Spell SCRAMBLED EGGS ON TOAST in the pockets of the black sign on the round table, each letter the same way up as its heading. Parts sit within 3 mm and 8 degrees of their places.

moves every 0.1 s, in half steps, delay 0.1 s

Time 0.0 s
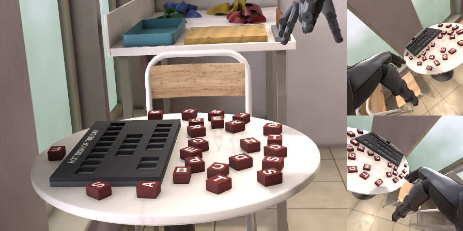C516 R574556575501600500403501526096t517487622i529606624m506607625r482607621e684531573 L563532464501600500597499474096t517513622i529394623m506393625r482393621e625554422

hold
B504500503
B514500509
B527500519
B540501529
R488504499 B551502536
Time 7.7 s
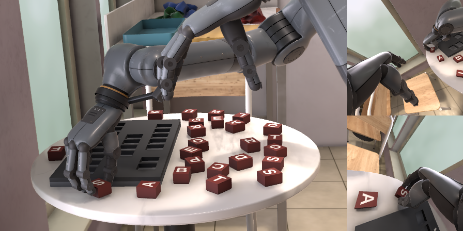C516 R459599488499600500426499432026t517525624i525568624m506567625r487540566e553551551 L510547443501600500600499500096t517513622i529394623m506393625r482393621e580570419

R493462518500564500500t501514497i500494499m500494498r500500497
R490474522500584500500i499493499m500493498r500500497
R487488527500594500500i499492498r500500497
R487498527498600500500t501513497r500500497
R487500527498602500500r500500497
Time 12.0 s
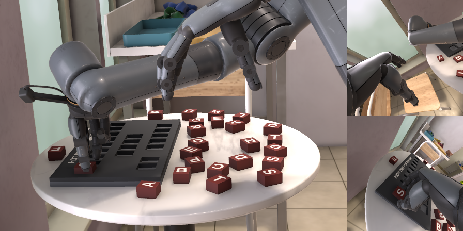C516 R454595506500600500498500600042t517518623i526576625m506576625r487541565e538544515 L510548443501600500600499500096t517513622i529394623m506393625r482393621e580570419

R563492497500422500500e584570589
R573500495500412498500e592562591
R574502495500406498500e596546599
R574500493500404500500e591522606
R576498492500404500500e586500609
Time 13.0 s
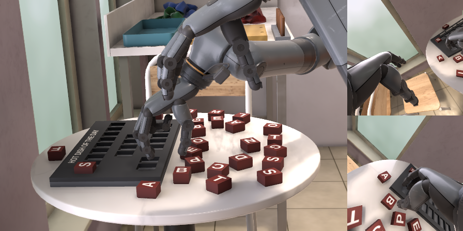C516 R493593504500600501401500487042t517517623i526576625m506576625r487540566e582556568 L510547443501600500600499500096t517513622i529394623m506393625r482393621e580570419

R574500491500402498500
R566504493498412498500
R552508495498430498500
R536512499500450498500
R518514500500472498500
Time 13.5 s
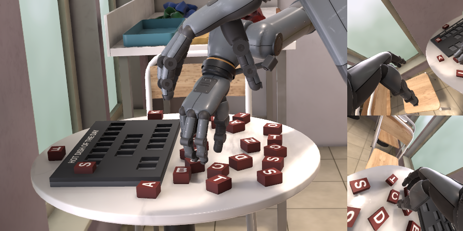C516 R512594502499600500443500418042t517517623i526576625m506576625r487540566e585534587 L510547443501600500600499500096t517513622i529394623m506393625r482393621e580570419

R504512501
R500508500500498500500
hold
hold
R498500500
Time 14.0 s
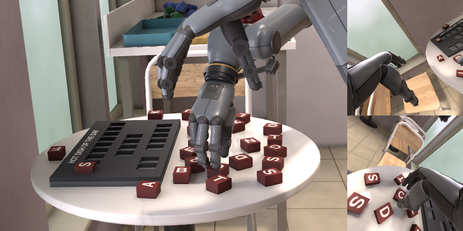C516 R514596501499600500454500411042t517517623i526576625m506576625r487540566e583531588 L510547443501600500600499500096t517513622i529394623m506393625r482393621e580570419

hold
R498506500
R498516500498500498500
R498522500
R498518500
R500510500
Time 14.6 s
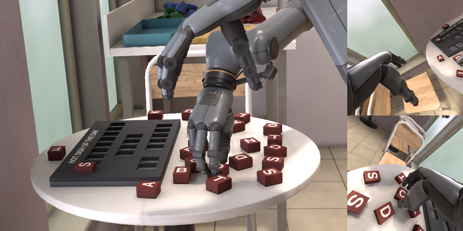C516 R514600502500600499454499411042t517517623i526576625m506576625r487540566e583533587 L510547443501600500600499500096t517513622i529394623m506393625r482393621e580570419

R500502500500502500500
hold
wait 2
R500502500t500506500i499494500m500494500
R502504500
Ri499494500m500494500
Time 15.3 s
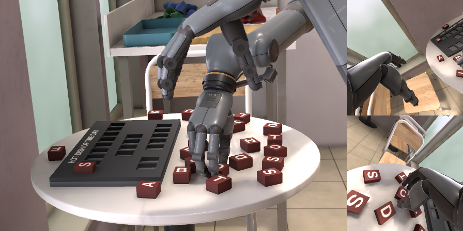C516 R514601502500600499453499412040t517518624i526575625m506575625r487540566e584533587 L510547443501600500600499500096t517513622i529394623m506393625r482393621e580570419

R498498500t500499500i499494500
R492486502500502500500t501504499i500497499m500498499
R482472504500508500500t501510498i500497499m500496498r500500498
R461458508500522500500t502516497i500496499m500495498r500500497
R436452515500538500500t501514497r500500497
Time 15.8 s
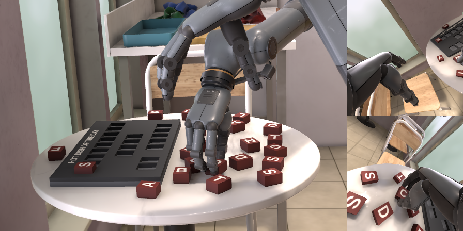C516 R511597502500600499449499414032t517522623i526570625m506570624r487540565e583533587 L510547443501600500600499500096t517513622i529394623m506393625r482393621e580570419

R414464520500548498500i499493498m500494498r500500497
R402482522500554500500r500500497
R397492523500556500500r500500497
R399498523500556500500
R397500523502558502500r500501497
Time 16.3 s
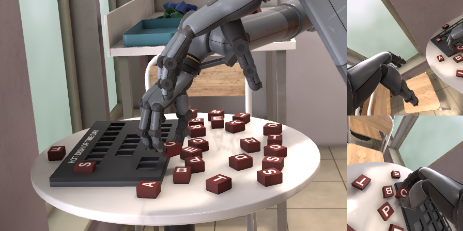C516 R486590508501600499415500447031t517523623i526570624m506570624r487540560e574542578 L510547443501600500600499500096t517513622i529394623m506393625r482393621e580570419

R397500523502558502500
R399500523500558502500
R404502522500554502500r500501499
R418510519502546502500
R435516513502536502500
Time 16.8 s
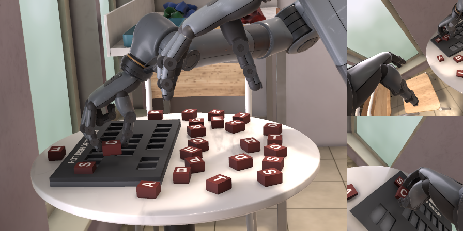C516 R461591514501600499400501492031t517523623i526570624m506570624r487541558e562549565 L510547443500600500600500500096t517513622i529394623m506393625r482393621e580570419

R463518508500520502500r500501499
R484516503500508502500
R496512501
R500506500
hold
